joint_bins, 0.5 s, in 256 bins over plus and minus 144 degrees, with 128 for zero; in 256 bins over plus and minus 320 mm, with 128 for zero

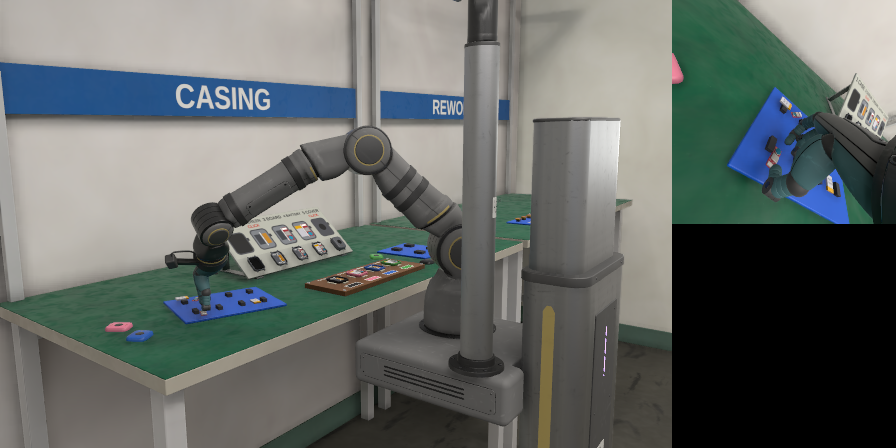R joints -44 36 5 84 -46 61 102, 472 302 16, 0 0 -100, 86 -51 0, 21, tips 14 16 91, 13 62 92, 6 36 62. Torso joints 418. Base. Camera -472 998 364, 64 -76 -15, -77 -64 -2

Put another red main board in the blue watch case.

128 128 128 128 128 127 128 65 128 128 128 128 128 128 128 128 128 128 128 128 128
